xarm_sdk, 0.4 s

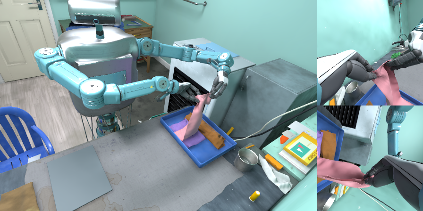R 472 329 282, 71 50 -49, -51 85 12, 0, tips 13 41 125, 23 48 125, 2 49 127. L 494 405 298, 8 -55 -83, -86 39 -34, 0, tips 15 -38 125, 21 -50 125, 4 -48 125. Base. Camera 945 -253 814, -62 46 -64, 53 84 9
right.set_servo_cartesian([471.9, 328.9, 282.4, 165.9, 59.5, -161.0])
right.set_gripper_position(0)
right.move_thumb(12.9, 40.7, 124.6)
right.move_index(23.0, 48.0, 124.9)
right.move_middle(1.6, 49.3, 126.6)
left.set_servo_cartesian([493.6, 404.7, 298.1, -157.7, -26.2, -124.5])
left.set_gripper_position(0)
left.move_thumb(14.5, -38.1, 125.3)
left.move_index(20.8, -49.8, 125.4)
left.move_middle(4.1, -48.3, 125.4)
base.move(0.0, 0.0, 0.0)

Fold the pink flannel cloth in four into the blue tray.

right.set_servo_cartesian([499.5, 325.9, 259.3, 165.6, 61.5, -165.3])
right.move_thumb(17.5, 65.3, 113.9)
right.move_index(18.6, 32.5, 117.7)
right.move_middle(4.8, 38.7, 120.7)
left.set_servo_cartesian([522.0, 400.8, 274.0, -157.7, -26.1, -124.4])
left.move_thumb(17.6, -65.9, 113.1)
left.move_index(19.2, -31.5, 116.7)
left.move_middle(5.0, -40.1, 121.1)
